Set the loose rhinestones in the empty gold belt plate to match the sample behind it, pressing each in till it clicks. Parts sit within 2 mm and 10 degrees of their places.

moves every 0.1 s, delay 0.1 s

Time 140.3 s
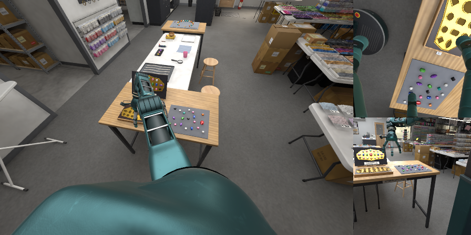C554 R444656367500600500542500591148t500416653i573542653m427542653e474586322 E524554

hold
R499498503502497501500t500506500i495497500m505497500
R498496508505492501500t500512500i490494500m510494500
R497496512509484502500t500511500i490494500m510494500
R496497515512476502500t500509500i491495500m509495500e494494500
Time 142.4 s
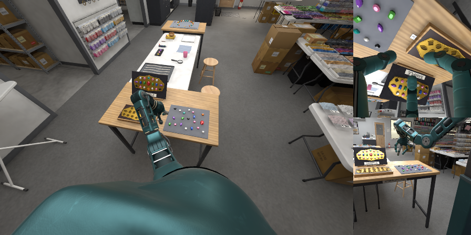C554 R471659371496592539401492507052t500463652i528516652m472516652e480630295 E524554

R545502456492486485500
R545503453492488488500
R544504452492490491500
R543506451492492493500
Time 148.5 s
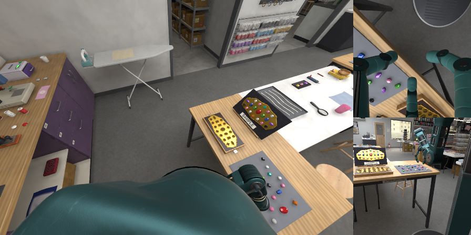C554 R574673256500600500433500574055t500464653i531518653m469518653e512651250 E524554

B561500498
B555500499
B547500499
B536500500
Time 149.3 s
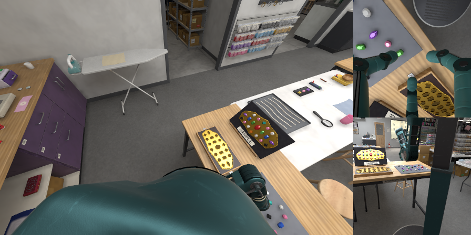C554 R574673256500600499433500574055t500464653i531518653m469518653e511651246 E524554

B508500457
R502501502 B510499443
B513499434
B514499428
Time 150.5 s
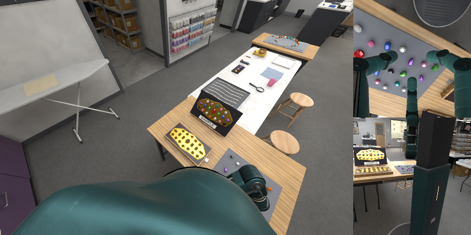C554 R574673256500600500433500574055t500464653i531518653m469518653e511651247 E524554

hold
hold
hold
R500500500
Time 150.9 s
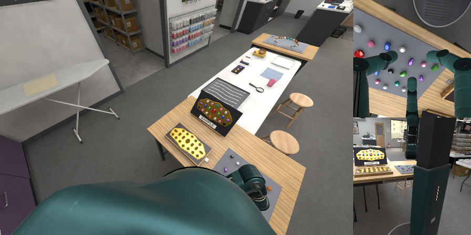C554 R574673256500600500433500574055t500464653i531518653m469518653e511651247 E524554

hold
hold
hold
hold
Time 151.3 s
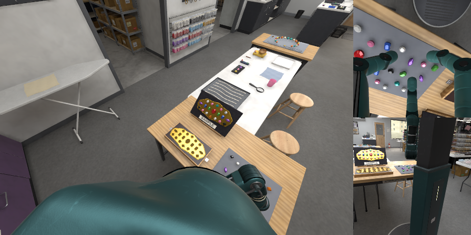C554 R574673256500600500433500574055t500464653i531518653m469518653e511651247 E524554

E495499
E474495
E442489
E408482
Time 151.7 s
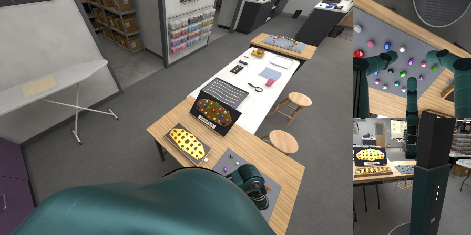C553 R573674260500600500429500571055t500464653i531518653m469518653e510651248 E522553

E383477
E374475
E384477
E410482
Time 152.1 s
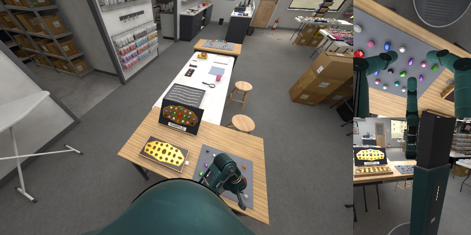C549 R556675286500600500407500538055t500464653i531518653m469518653e503652251 E499549

hold
hold
hold
hold
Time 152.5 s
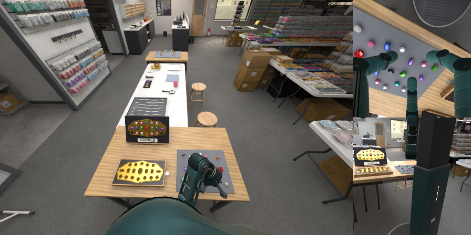C545 R537676300500600500400500508055t500464653i531518653m469518653e497654251 E481545

hold
hold
hold
R506496504500497500500
R513494510500494500500
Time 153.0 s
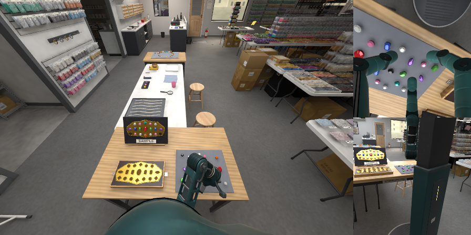C545 R537676301500600500400500506055t500464653i531518653m469518653e497653251 E481545

R524501520500489500500
R534512529500485500500
R540520533500483500500
R541525533501482500500
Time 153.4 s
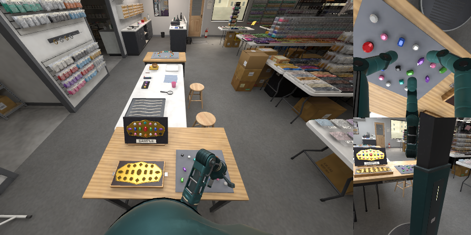C545 R547678310500600499401500489055t500464653i531518653m469518653e501652257 E481545

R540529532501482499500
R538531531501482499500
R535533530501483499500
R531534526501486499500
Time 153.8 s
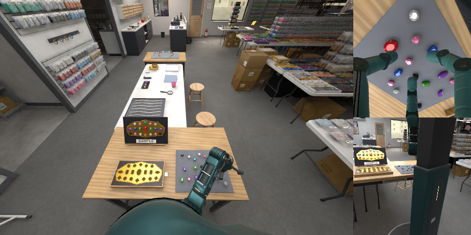C545 R565692325499600499408499462055t500464653i531518653m469518653e511649267 E481545

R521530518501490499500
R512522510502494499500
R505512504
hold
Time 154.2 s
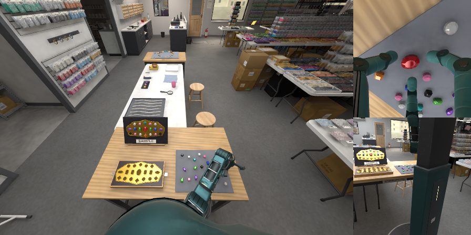C545 R572702330500600500412500453055t500464653i531518653m469518653e515647270 E481545

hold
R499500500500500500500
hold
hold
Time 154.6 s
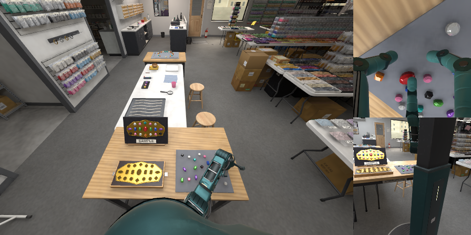C545 R572702330500600500412500453055t500464653i531518653m469518653e515647270 E481545

R499498501500505500500
R497496503500510500500
R494495506500518500500
R492496508500524500500
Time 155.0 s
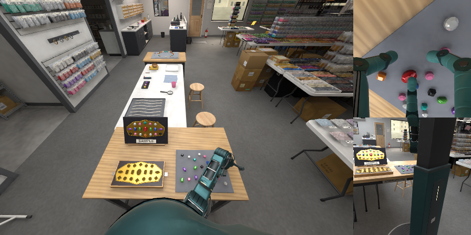C545 R570701331500600500406500466055t500464653i531518653m469518653e515646272 E481545

R491497509500528500500
R491498509499530500500
R491498510499531500500
R491499510500530500500
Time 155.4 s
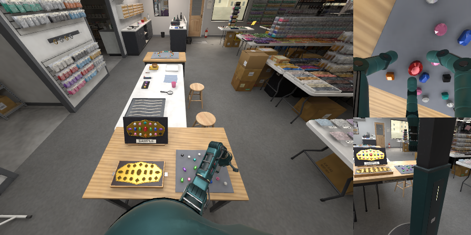C545 R567700334500600500400500502055t500464653i531518653m469518653e515644277 E481545

R491501509500529500500
R492502508500527500500
R493503506500521500500
R495504505500514500500
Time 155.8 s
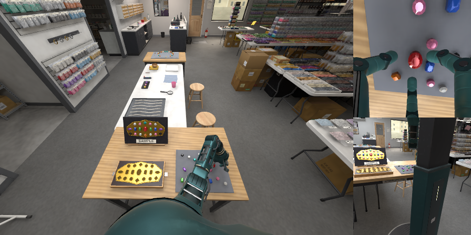C545 R563700338500600500410500544055t500464653i531518653m469518653e517638287 E481545

R498503502499507500500
hold
R500500500
hold
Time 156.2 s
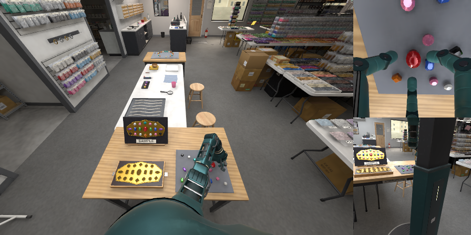C545 R563701339500600499413501549055t500464653i531518653m469518653e517636289 E481545

hold
R500502500
R500504500
R500506500501500500500
R500506500
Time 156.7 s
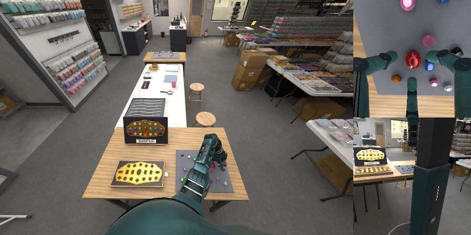C545 R563703339500600500413500549055t500464653i531518653m469518653e518636289 E481545

R500506499
R500506500
R500506500
R500506500
